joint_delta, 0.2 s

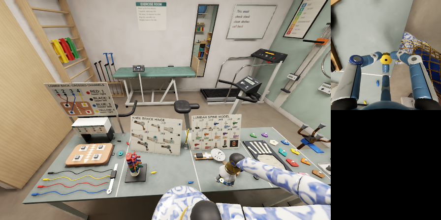R joints 108 64 62 133 -88 52 -135, 258 -263 61, 2 0 -100, -89 46 -2, 23, tips 0 -19 146, 17 10 145, -17 10 146. Torso joints 574. Base. Camera 25 138 852, 78 -11 -61, -15 -99 0

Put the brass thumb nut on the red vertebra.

R475471553543529512502485t500513494i485492492m516491491
